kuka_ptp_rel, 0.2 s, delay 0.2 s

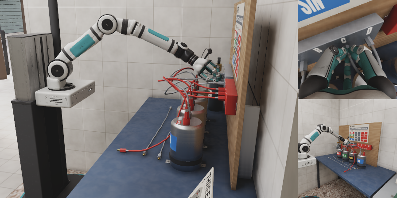R joints -15 42 73 112 -25 57, 893 123 297, 83 -19 -53, -56 -31 -77, 12, tips 0 -10 145, 12 -2 146, 9 14 147, -9 13 147, -11 -2 146. Torso joints 605. Base. Camera 868 -1381 635, -21 93 -29, 97 23 0

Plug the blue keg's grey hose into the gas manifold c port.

PTP_REL {A1 -0.07, A2 -0.92, A3 1.56, A4 -1.33, A5 0.15, A6 1.50}
GRIP(0.0)
SET_base({forward 0.4, left 0.0, turn_left -0.03})
